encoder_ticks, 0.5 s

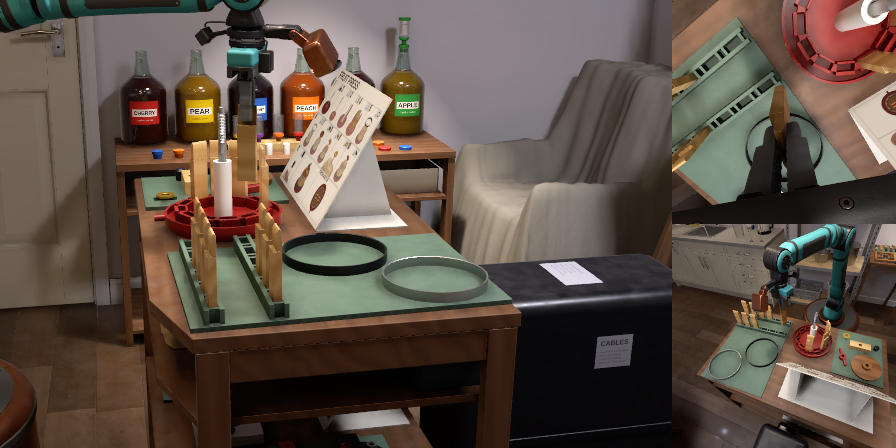R joints 30 12 75 2 94 1, 679 -354 263, 0 3 -100, 52 86 3, 7. Camera 155 -1996 594, 37 88 -30, 92 -39 1
2393,2183,2898,2067,3118,2057,7

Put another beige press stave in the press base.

2275,2185,2856,2061,3200,1460,0
